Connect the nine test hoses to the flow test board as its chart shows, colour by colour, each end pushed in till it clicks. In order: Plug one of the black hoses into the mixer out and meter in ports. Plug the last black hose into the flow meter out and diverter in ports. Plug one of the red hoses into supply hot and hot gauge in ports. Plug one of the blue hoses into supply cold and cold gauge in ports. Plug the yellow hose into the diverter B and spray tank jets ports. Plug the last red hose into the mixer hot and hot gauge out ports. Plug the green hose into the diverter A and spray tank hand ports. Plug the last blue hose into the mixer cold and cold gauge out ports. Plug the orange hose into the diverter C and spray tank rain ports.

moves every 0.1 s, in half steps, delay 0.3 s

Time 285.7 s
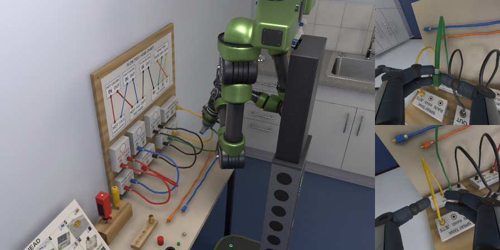C533 R528758680452588498445468423024t500479630i512520630m488520630e620717626 L520757649494585552442539429006t500510626i512487632m488487632e541724549

R535538487496526499500 L411518593479488502500
R525534478499524498500 L421516594477488502500
R515530471499522498500 L432514593477488502500
R507522467501520496500 L446510587477490502500
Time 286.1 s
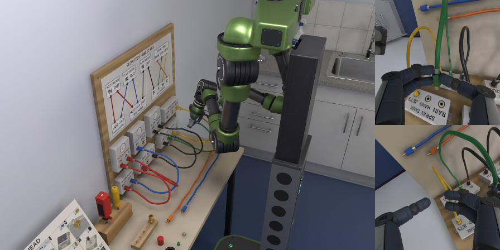C533 R537764681451587503434465434024t500479630i512520630m488520630e624713619 L504760665492591542446531422006t500510626i512487631m488487632e536720572

R501516467503516497500 L462506574479492500500
R499508475 L476502554483494501500
R499504481502506499500 L488498534
L496498513496498501500
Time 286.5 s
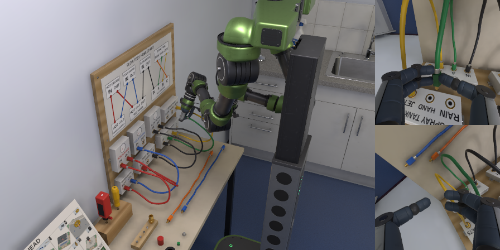C533 R539769676453588509425466443024t500479630i512520630m488520630e630712625 L494763680489595528451520415006t500510626i512487631m488487632e529708595

Lt500485491i500516490m500516490
Lt500489494i500513492m500513492
L501498496
L501498498
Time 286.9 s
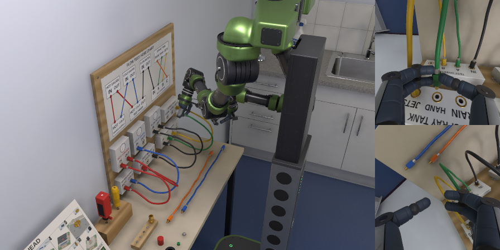C533 R538769674454588511424467444024t500479630i512520630m488520630e632712628 L492763684489597523452516413006t500510626i512487632m488487632e527702602

hold
hold
R501498496
R502498494
